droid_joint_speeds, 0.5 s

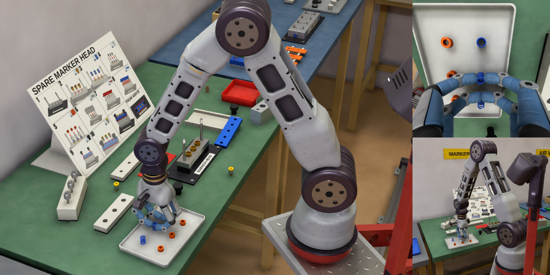R joints 32 24 129 0 28 19, 644 -220 11, -1 0 -100, 63 -77 -1, 8, tips 18 -12 130, 18 12 130, -18 6 130, -18 -6 131. Torso joints 378. Base. Camera 1003 909 1078, -33 -76 -56, -91 41 0

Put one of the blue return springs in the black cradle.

[0.22, -0.21, -0.06, -0.20, 0.30, -0.28, 1.00, 0.000, 0.000, 0.000, 0.000, 0.000, 0.000, 0.000, 0.000, 0.000, 0.000, 0.000, 0.000, 0.000, 0.000, 0.000, 0.000]
